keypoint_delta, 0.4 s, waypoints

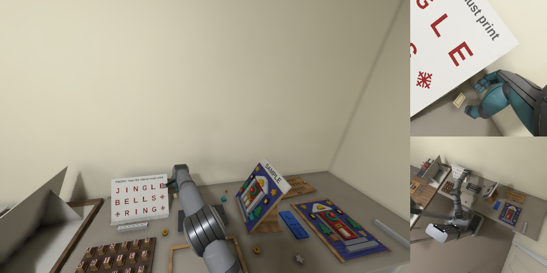R -166 577 602, 0 100 1, -42 0 91, 40, tips 13 13 104, 20 66 105, 6 66 105. Base. Camera 643, 0 39 92, 100 0 0

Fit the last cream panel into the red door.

R492539496497500499501500501t500500500i500500500m500500500 B500500500
